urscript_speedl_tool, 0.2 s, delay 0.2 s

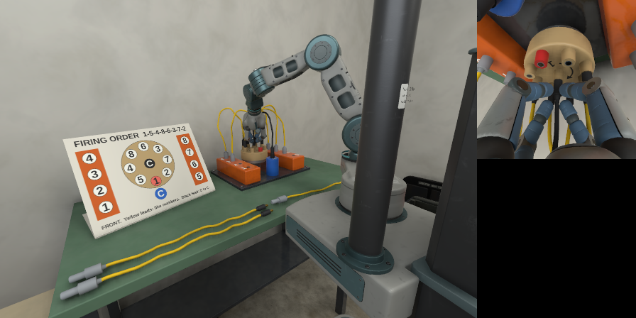R 68 187 1030, 1 81 58, -76 -37 54, 21, tips 0 -20 158, 20 0 157, 0 20 157, -21 0 157. Base. Camera 355, -1 27 96, 100 5 0

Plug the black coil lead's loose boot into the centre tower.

speedl(in_tool([0.090, -0.098, -0.051, 0.18, -0.13, 0.31]), a=5)
rq_move(217)
set_thumb([0.000, 0.000, 0.000])
set_index([0.000, 0.000, 0.000])
set_middle([0.000, 0.000, 0.000])
set_ring([0.005, 0.000, 0.000])
set_base([0.000, 0.000, 0.00])
